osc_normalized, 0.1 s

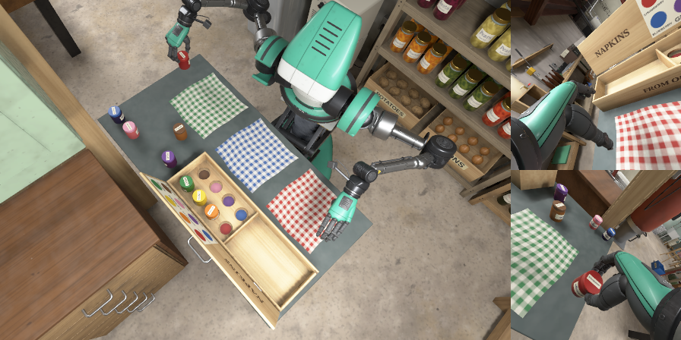R 270 -544 136, 1 -1 -100, 99 -10 1, 42, tips 15 17 124, 24 75 126, 6 72 125, -10 42 56, -22 42 51. L 522 328 155, 35 2 -94, -94 -7 -35, 96, tips 15 12 123, 21 -106 124, 4 -106 125, -13 -107 122, -28 -104 102. Base. Camera 902 237 1264, -33 -18 -93, -59 81 5

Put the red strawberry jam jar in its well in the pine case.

[0.076, 0.096, 0.036, -0.001, -0.002, 0.031, 0.44, 0.000, 0.000, 0.000, 0.000, 0.000, 0.000, 0.000, 0.000, 0.000, 0.000, 0.000, 0.000, 0.000, 0.000, 0.000, 0.000, 0.000, 0.000, 0.000, 0.000, 0.000, -1.00, 0.000, 0.000, 0.000, 0.000, 0.000, 0.000, 0.000, 0.000, 0.000, 0.000, 0.000, 0.000, 0.000, 0.000, 0.000, 0.000, 0.000, 0.000]
